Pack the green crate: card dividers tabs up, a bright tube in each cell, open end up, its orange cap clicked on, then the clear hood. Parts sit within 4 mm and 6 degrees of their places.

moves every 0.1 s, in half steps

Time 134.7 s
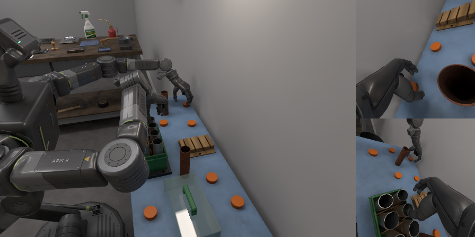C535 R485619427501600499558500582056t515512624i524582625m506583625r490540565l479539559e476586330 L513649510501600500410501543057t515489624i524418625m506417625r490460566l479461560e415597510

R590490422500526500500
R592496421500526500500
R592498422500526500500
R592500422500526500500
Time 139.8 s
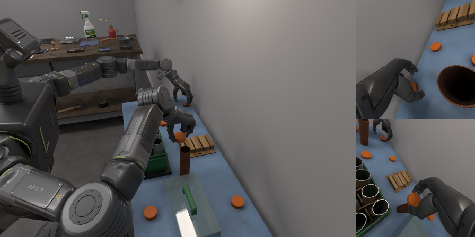C535 R505616395501600499572500569038t515521624i524573625m506574625r490542556l478542551e469588304 L513649510501600500410501543057t515489624i524418625m506417625r490460566l479461560e415597510

R391484536501470503500e500484504
R391484536499468502500e503482513
R391486536499468502500
R388490537500470500500
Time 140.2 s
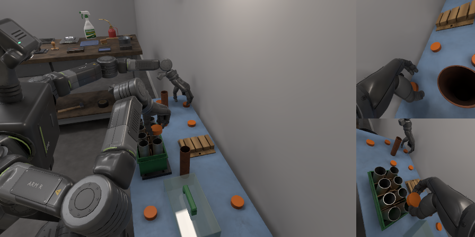C535 R484614403500600499556500583038t515521624i524573625m506574625r490542556l478542551e470585305 L513649510501600500410501543057t515489624i524418625m506417625r490460566l479461560e415597510

R405502529500474500500
R432518520500482500500
R462522510501490503500
R483512503
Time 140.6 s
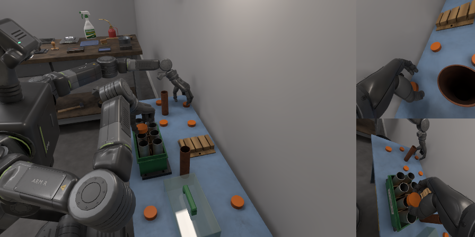C535 R472616407501600499547500588038t515521624i524573625m506574625r490542556l478542551e471585309 L513649510501600500410501543057t515489624i524418625m506417625r490460566l479461560e415597510

hold
hold
R497510496501498498500
R497524496
R497532496
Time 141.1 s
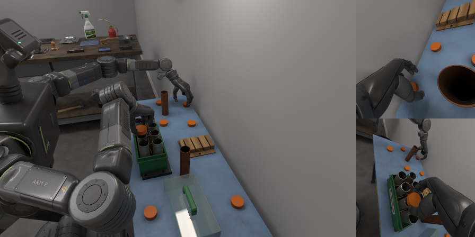C535 R471619407501600500545500589038t515521624i524573625m506574625r490542556l478542551e471587308 L513649510501600500410501543057t515489624i524418625m506417625r490460566l479461560e415597510

R499530497
R499528497
R499526497t501508499i500497500m500495499r500501500
R499518497t500503500i500499500m500498500
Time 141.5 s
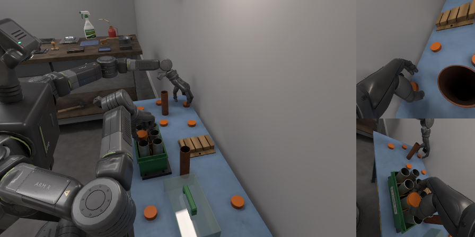C535 R471625407501600500545500589038t515521624i524573625m506574625r490542556l478542551e471591308 L513649510501600500410501543057t515489624i524418625m506417625r490460566l479461560e415597510

Rt500499500i500501500m500501500r500499500
Rt500499500i500501500r500499500
Rt500498500i500502500m500502500
Rt500498500i500503500m500503500
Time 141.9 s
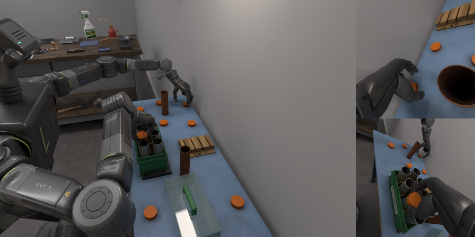C535 R471626407501600500545500589042t515519624i524575625m506576625r490542556l478542551e471591307 L513649510501600500410501543057t515489624i524418625m506417625r490460566l479461560e415597510

Ri500502500m500502500
Rt500498500r500500503l500498503
Ri500501500r500499503l500499503
Rr500499507l501498506
Rt500499500l500499503
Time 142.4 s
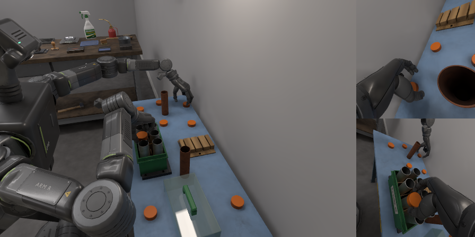C535 R471626406501600500545500589046t515517624i524577625m506578625r490541560l478540555e471591307 L513649510501600500410501543057t515489624i524418625m506417625r490460566l479461560e415597510

Rr500500504l500500503
Rr500500502l500500502
Rr500500502
R499484497
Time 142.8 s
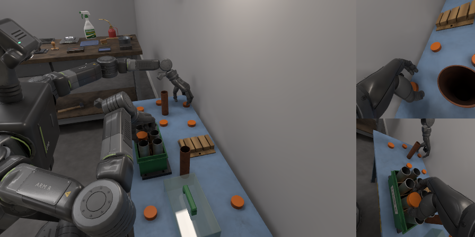C535 R471626406501600500545500589047t515516624i524578625m506578625r490540565l478540558e471591307 L513649510501600500410501543057t515489624i524418625m506417625r490460566l479461560e415597510

R498458495l501500501
R503448470500504500500t500495500i500505500m500505500
R513458433500510500500
R520482401500514500500m500504500
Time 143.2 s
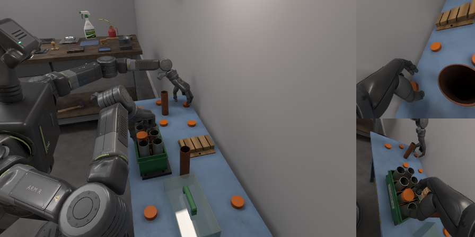C535 R472619401501600500548500588054t515513624i524581625m506582625r490540566l479540559e469588303 L513649510501600500410501543057t515489624i524418625m506417625r490460566l479461560e415597510

R522502386500516500500t500498500l500499501e444510397
R522518386500518500500e435518397
R524524387500518500500e426522401
R522526391499516502500e422522410
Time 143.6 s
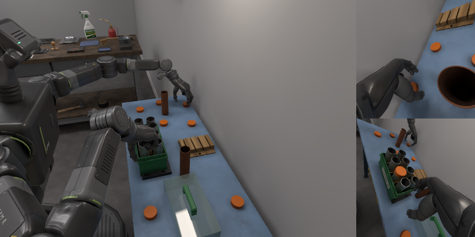C535 R477621379501600500558499581057t515511624i524582625m506583625r490540566l479539560e456591282 L513649510501600500410501543057t515489624i524418625m506417625r490460566l479461560e415597510

R521528390499516502500
R521538394499516502500
R521548399500514500500
R518566413500512500500
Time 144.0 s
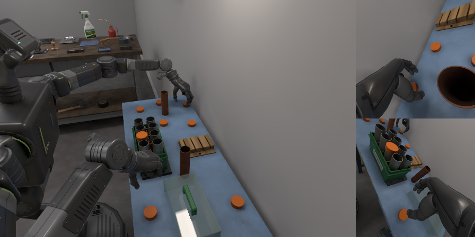C535 R482630355500600500567500574057t515511624i524582625m506583625r490540566l479539560e438595267 L513649510501600500410501543057t515489624i524418625m506417625r490460566l479461560e415597510

R514584431500510500500
R507588454498508499500
R503580477
R499554493
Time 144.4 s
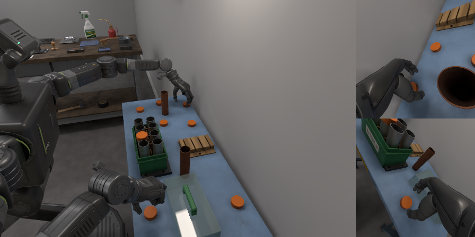C535 R483647347500600500570500571057t515511624i524582625m506583625r490540566l479539560e428598261 L513649510501600500410501543057t515489624i524418625m506417625r490460566l479461560e416597510

R498524499
hold
hold
R499518502
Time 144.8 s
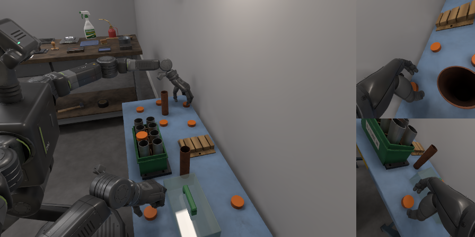C535 R483649347500600500570500571057t515511624i524582625m506583625r490540566l479539560e428598261 L513649510501600500410501543057t515489624i524418625m506417625r490460566l479461560e416597510

R499538502502500501500t500504500i500497500m500497500
R499548502t500509500i500491500m500492500
R499542502t500502500i499499500m500498500
R497526501t500506500i499498500m500498500r500500499l500501499
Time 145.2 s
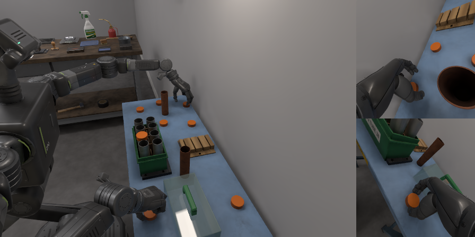C535 R484658347500600500570500571047t515516624i524578625m506578625r490540566l479539560e428600262 L513649510501600500410501543057t515489624i524418625m506417625r490460566l479461560e416597510

Rt500501500i500498500m500498500r500500501l500501500
R498500499t500504500i500495500m500495500r500500501
Rt500504500i500495500m500495500
Ri500496500m500495500
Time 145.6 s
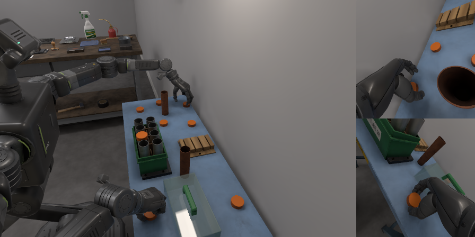C535 R483659347500600500570500571040t515519624i524573625m506574625r490540566l478540560e428600262 L513649510501600500410501543057t515489624i524418625m506417625r490460566l479461560e415597510

Rt500501500i501500500m500499500
Rt500506499i500499500m500498499r500500498l501500499
R498484499t501511498i499496499m500497498r500500497l501500497
R498460499t501512498m500496499r500500497
R497428505i499494499m500494499r500500497l501500497
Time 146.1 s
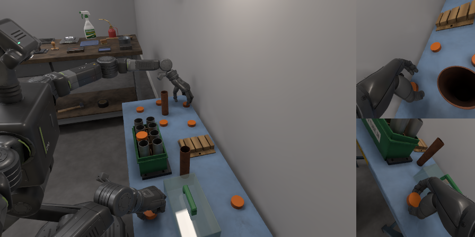C535 R484656347500600500570500571038t515520624i524573625m506574625r490540564l479540557e428600262 L513649510501600500410500543057t515489624i524418625m506417625r490460566l479461560e416597510

R495404515r500500497
R491394531500498500500r500500497l500500498e531482515
R487398549500496500500t500511498r500500497l500500498
R484408568500494500500
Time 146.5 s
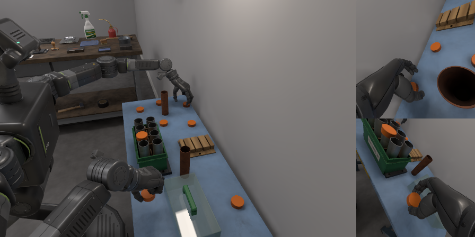C535 R482636353500600501570499572038t515520624i524573625m506573625r490540560l479540555e433597264 L513649510501600500410501543057t515489624i524418625m506417625r490460566l479461560e416597510

R480424582500492500500r500501497l500501498
R477436593500492500500
R475446601502492501500e588472574
R474454603502492501500r500501498l500501498e586472584
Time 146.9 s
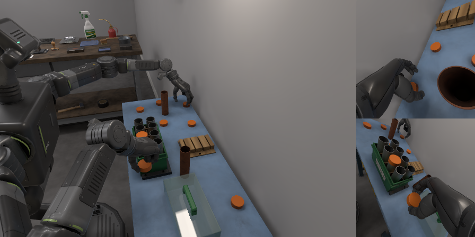C535 R479625368500600500566500575038t515520624i524573625m506573625r490541558l478541553e450593276 L513649510501600500410501543057t515489624i524418625m506417625r490460566l479461560e416597510

R474458603500492500500e579468592
R473458605500490500500
R476456604502490501500r499502499
R474460603502492501500
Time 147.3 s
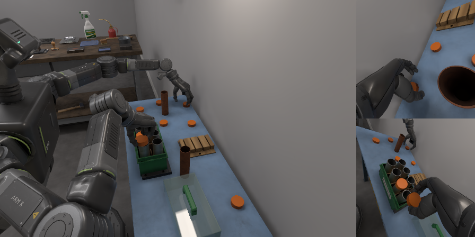C535 R474615392499600501561500579038t515520624i524573625m506573625r490542556l478542551e465586295 L513649510501600500410501543057t515489624i524418625m506417625r490460566l479461560e415597510

R474460603503492499500
R473472605503492499500
R473492605502490501500e527476604
R478518585500492500500e519492583
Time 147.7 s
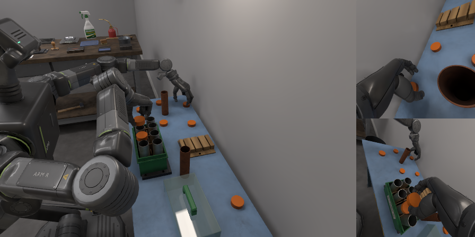C535 R469610413499600501556500583038t515520624i524573625m506573625r490543555l478542551e473580316 L513649510501600500410501543057t515489624i524418625m506417625r490460566l479461560e415597510

R487538549
R494540517
R497524501
hold
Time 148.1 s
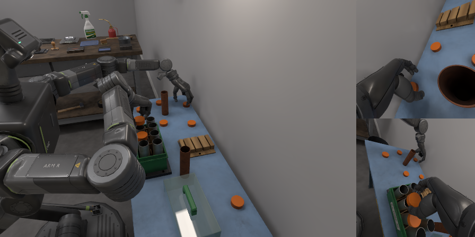C535 R468617420499600501555500584038t515520624i524573625m506573625r490543555l478542551e474583323 L513649510501600500410501543057t515489624i524418625m506417625r490460566l479461560e415597510

hold
hold
R500510496
R501522494501500498500
